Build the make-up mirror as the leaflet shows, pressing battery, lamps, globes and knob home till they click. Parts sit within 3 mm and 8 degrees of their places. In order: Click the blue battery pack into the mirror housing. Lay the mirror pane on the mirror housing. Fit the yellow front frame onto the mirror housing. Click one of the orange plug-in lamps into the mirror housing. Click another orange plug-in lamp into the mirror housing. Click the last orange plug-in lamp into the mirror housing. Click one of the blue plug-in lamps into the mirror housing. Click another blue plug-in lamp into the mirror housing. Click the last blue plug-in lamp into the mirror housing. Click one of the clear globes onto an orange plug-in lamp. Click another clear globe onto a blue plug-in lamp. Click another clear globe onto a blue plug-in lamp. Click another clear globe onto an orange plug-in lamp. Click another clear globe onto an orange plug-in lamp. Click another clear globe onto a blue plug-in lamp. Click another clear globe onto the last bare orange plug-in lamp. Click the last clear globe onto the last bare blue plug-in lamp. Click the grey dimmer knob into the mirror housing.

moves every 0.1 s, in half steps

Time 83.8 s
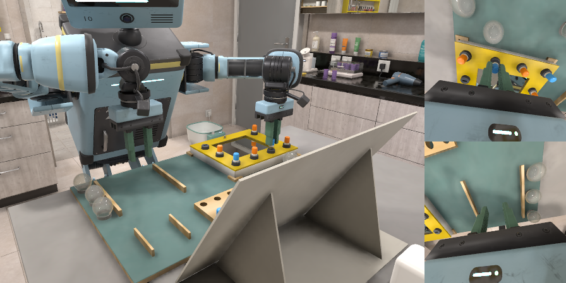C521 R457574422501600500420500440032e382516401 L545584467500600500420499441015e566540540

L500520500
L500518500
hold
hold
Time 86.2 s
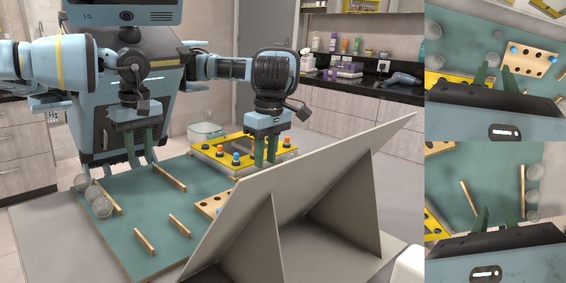C521 R457574422500600500420500440032e382515401 L531580419499600500420499440032e546536496

L477540417
L485550446
L493554473
L501550491e497520497
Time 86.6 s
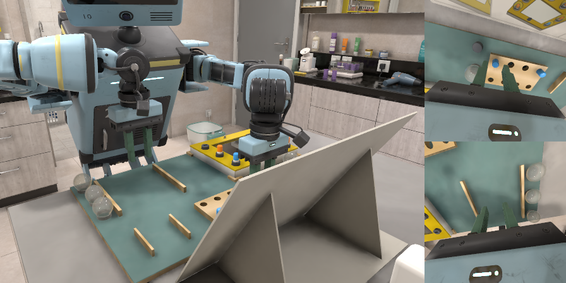C521 R457574422500600500420500440032e382515401 L528590409499600500420499440032e535540485

L501538497e503514503
L500522500e504508500
L500508500
hold
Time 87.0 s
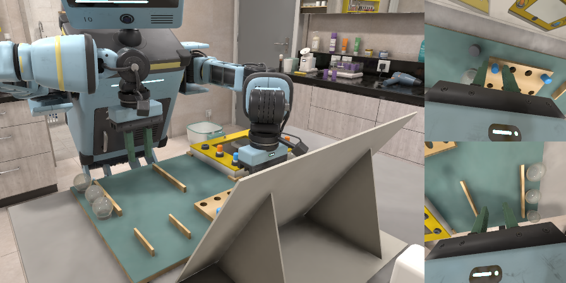C521 R457574422501600500420500440032e382516401 L528594409499600500420499440032e535542485

L500500500
hold
hold
L500500500500500500475
hold
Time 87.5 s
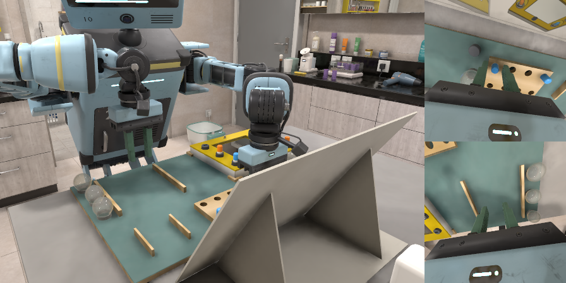C521 R457574422500600500420500440032e382516401 L528594409499600500420499440028e535542485

hold
hold
hold
hold
L502484499
